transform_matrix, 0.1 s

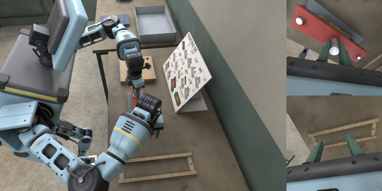R 510 -269 1003, 0 0 -100, 100 0 0, 60. L 480 11 978, 0 0 -100, 36 -93 0, 24. Base. Camera 446 -709 1757, 7 66 -75, 99 -11 -1
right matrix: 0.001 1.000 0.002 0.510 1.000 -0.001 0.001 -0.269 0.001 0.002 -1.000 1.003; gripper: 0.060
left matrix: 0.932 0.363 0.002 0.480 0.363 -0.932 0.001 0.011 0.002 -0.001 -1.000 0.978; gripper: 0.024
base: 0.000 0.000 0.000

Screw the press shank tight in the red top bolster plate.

right matrix: 0.000 1.000 0.002 0.510 1.000 0.000 0.001 -0.268 0.001 0.002 -1.000 1.003
left matrix: 0.988 -0.151 0.001 0.480 -0.151 -0.988 0.004 0.011 0.000 -0.004 -1.000 0.977; gripper: 0.000
